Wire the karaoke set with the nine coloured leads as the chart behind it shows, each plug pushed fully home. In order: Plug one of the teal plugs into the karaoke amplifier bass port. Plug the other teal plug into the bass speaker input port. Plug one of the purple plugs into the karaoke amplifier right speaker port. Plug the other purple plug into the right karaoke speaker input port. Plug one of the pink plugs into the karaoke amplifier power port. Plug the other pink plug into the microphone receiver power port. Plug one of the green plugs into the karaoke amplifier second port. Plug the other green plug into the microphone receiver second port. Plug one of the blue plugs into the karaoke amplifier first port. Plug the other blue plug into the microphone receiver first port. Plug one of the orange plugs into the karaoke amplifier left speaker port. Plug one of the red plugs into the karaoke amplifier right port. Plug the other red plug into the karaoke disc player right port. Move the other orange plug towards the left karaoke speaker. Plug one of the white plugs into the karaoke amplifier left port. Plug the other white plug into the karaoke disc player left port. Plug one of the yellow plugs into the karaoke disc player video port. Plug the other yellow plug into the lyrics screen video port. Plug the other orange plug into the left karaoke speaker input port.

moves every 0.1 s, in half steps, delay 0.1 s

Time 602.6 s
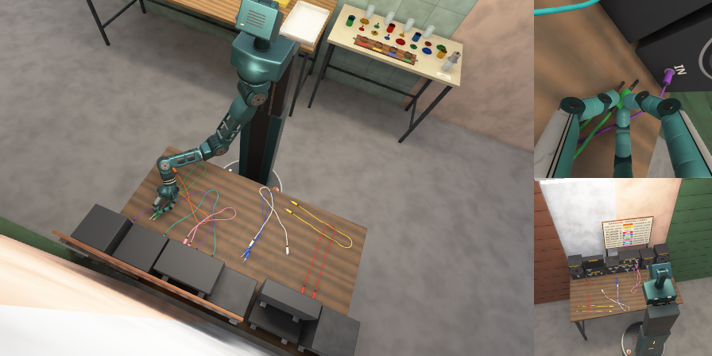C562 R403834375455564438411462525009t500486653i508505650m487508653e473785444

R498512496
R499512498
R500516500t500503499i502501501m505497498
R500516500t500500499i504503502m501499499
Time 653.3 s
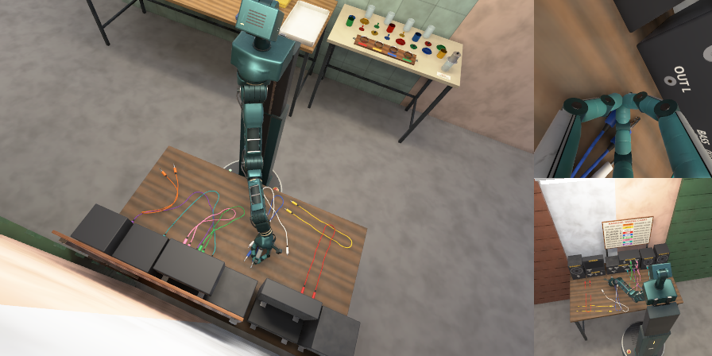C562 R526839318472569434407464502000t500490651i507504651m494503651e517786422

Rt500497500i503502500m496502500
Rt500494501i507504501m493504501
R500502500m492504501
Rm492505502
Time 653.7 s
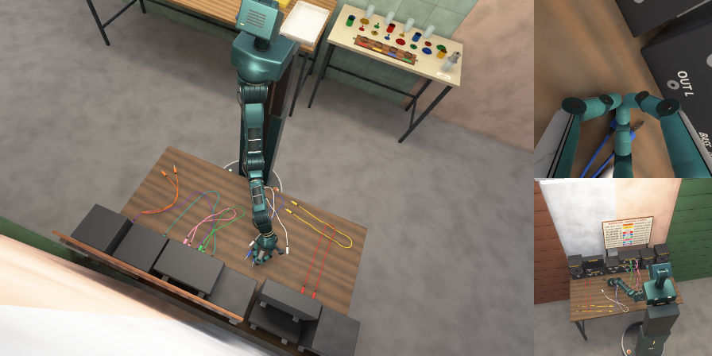C562 R528839318472569434407464502007t500486652i511506651m492505651e517785421

Rt500497501i503502501m491505503
R501494502t500496500i504502500m489506502
R501484508m489506502
R505482531496500502500
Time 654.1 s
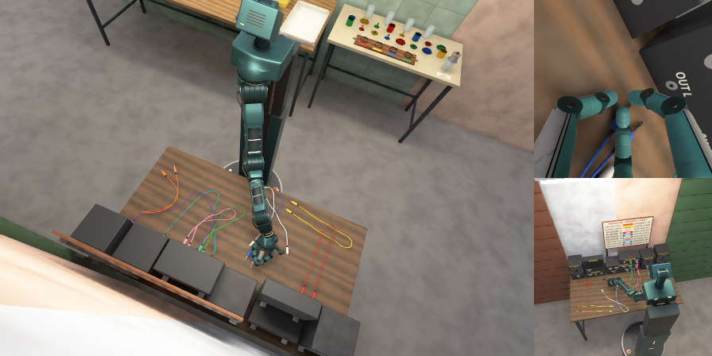C562 R528838318472569434407464502018t500482652i515508652m485509652e517785421

R511486554493500503500m501500500
R514488566491500504500m504498499
R514490562491500504500
R508494538m502499500
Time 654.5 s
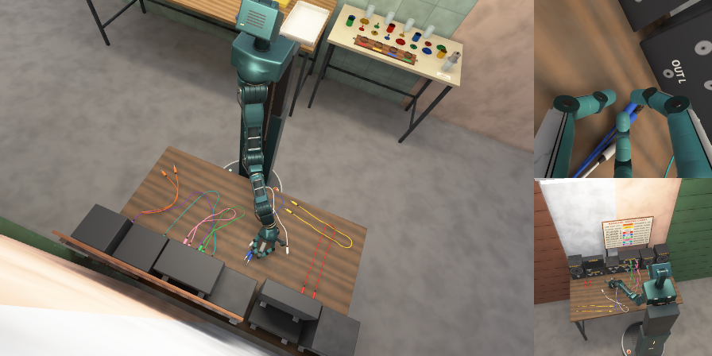C562 R530835327471566431407463503024t500481652i517510652m480511653e517790432

hold
hold
R499502498
hold
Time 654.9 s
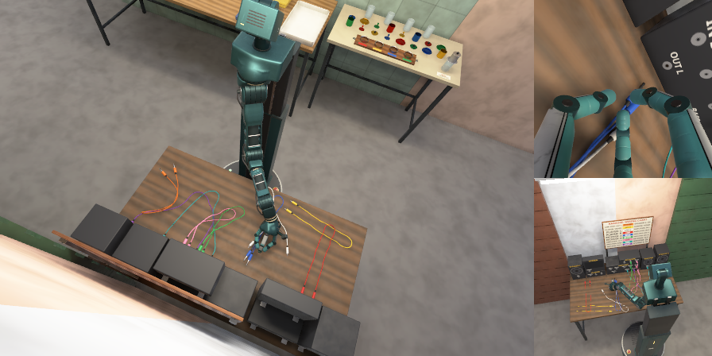C562 R531834332470564430408462504023t500481652i517510652m482510653e517792438

R502500505
R504500509
R503500507
R502500505
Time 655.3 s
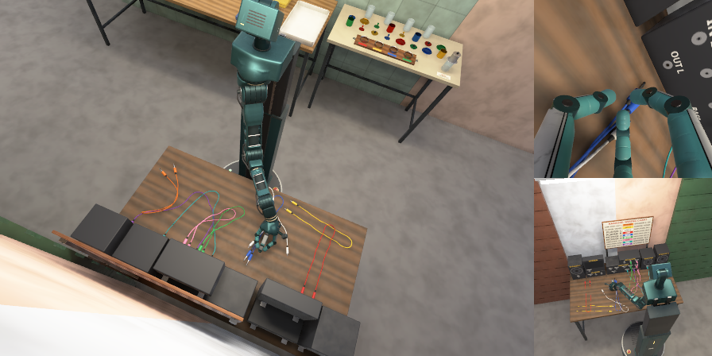C562 R532834333470564430408462504023t500481652i517510652m482510653e517792439

hold
hold
hold
R503480501504500498500m501499500
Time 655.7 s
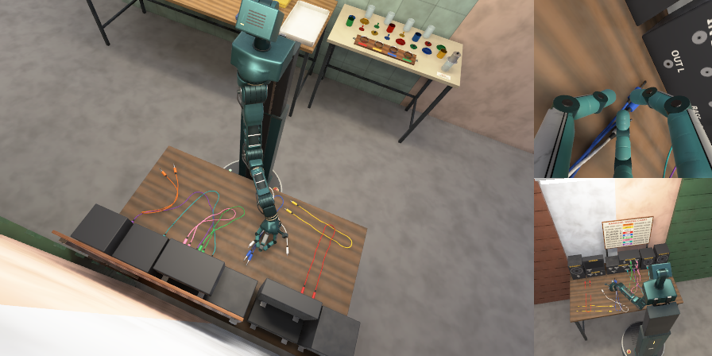C562 R532834334470564430408462504023t500481652i517510652m482510653e517793439

R505460498509500496500
R504456483516500493500
R501460473520500491500
R499470472516500493500
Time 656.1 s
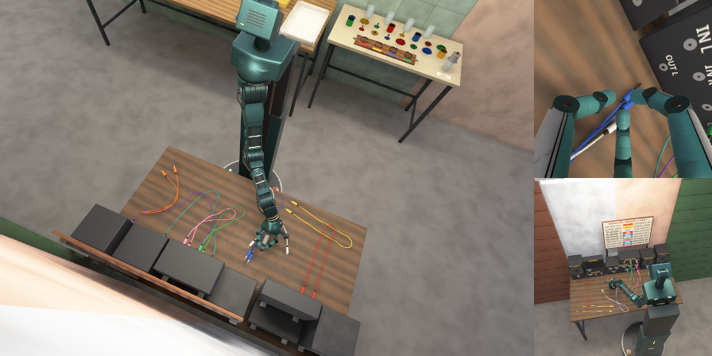C562 R533827332473571435406465501022t500481652i517510652m483510653e517791435

R499480478511502495500
R500490489507500497500
hold
R498500501500500500500
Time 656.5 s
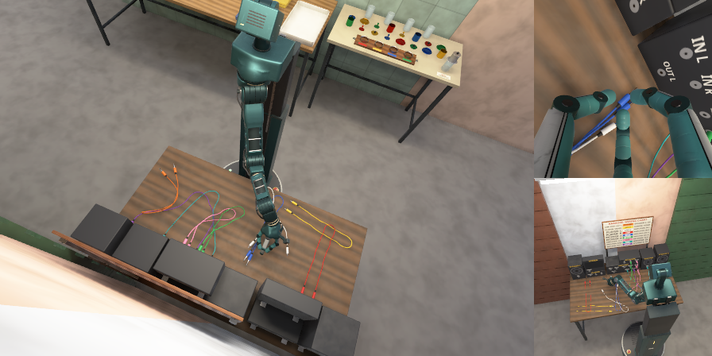C562 R533823328475577441405468498022t500481652i517510652m483510653e518787426

R500500500
R498502501
R486512513493502503500
R472526525487504506500
R462538534484504507500m499500500
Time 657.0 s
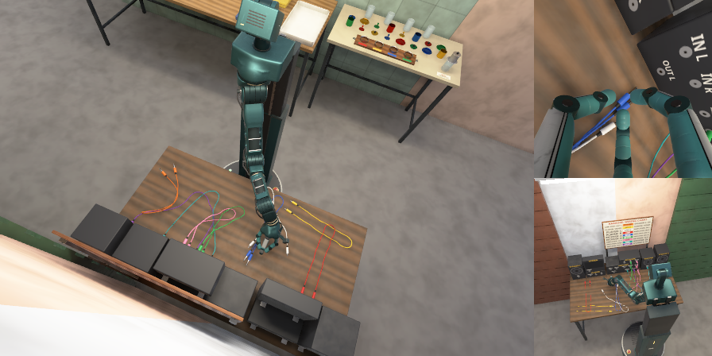C562 R531825330473574439406467501022t500481652i517510652m483510653e517790431

R461542537482504508500
R468538531485504506500
R476528519489504505500
R487516510
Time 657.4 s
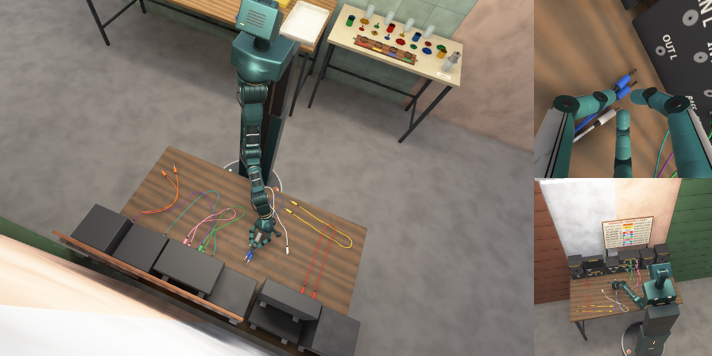C562 R524832336469566432407463507023t500481652i517510652m483510653e514793441

hold
hold
hold
R498500481
